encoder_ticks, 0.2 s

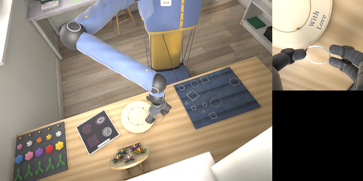R joints 103 34 -119 103 -67 6 33, 762 -193 833, 0 0 -100, -55 83 0, 49, tips 0 -36 162, 15 34 163, -15 37 163. Torso joints 662. Base. Camera 1193 -225 1848, -53 -7 -84, 7 99 -13
3217,2438,699,3214,1283,2112,2425,49,0,-36,162,15,34,163,-15,37,163,662,0,0,2048

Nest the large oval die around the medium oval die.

3231,2491,679,3222,1282,2116,2359,46,0,-34,161,15,35,164,-15,34,162,661,0,0,2048
